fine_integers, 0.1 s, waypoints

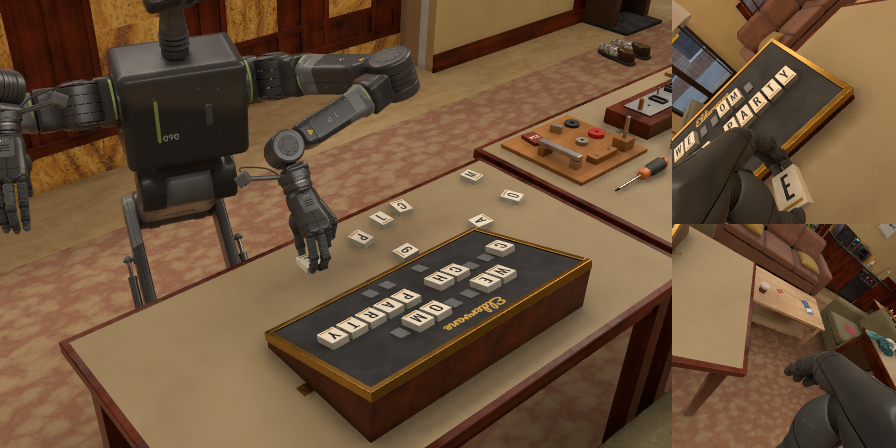R 367 -360 215, -1 0 -100, 99 -15 -1, 96, tips 15 -12 123, 21 106 124, 4 106 125, -13 107 122, -28 104 102. L 525 135 74, 5 3 -100, -98 -17 -6, 41, tips 15 -17 124, 24 -73 125, 7 -73 125, -10 -41 58, -21 -40 53. Base. Camera 1721 -274 996, -78 30 -55, 36 93 0
36721,-36008,21488,-23750,-20507,91,9600,1495,-1204,12306,2111,10565,12424,395,10632,12532,-1254,10668,12163,-2814,10436,10223,52491,13461,7378,-23594,19896,-370,4050,1506,-1739,12430,2352,-7290,12529,650,-7288,12507,-967,-4102,5769,-2126,-3982,5262,0,0,0

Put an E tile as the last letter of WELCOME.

36703,-35998,21577,-23752,-20511,81,9600,1492,-1200,12307,2112,10562,12425,393,10631,12533,-1256,10666,12164,-2815,10434,10224,60106,15227,9817,-23589,19537,-636,2568,1657,-4166,11915,2208,-6022,12250,615,-6100,12128,-976,-4133,5711,-2126,-4082,5162,56,0,-7
